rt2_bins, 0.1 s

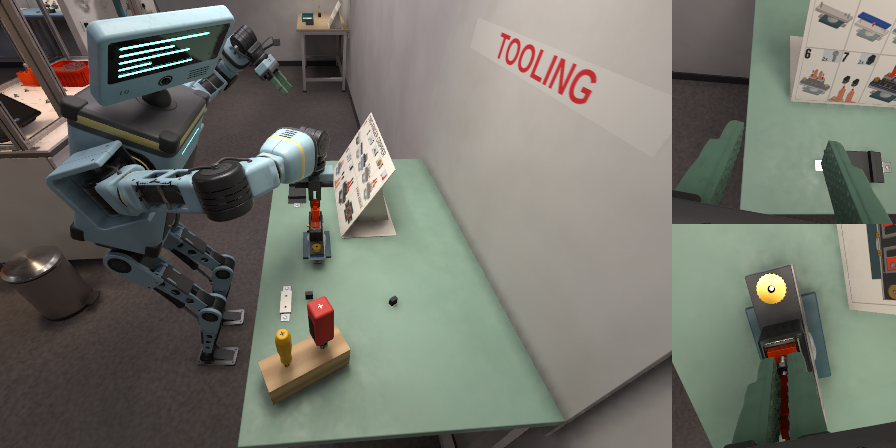R 529 -124 998, 0 1 -100, 100 1 0, 8. L 426 350 1186, 65 -10 -76, -15 -99 0, 58. Base. Camera 544 -894 1590, 5 75 -66, 100 -5 1

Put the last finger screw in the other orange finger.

0 128 128 127 128 128 128 255 128 128 128 128 128 128 121 128 128 128
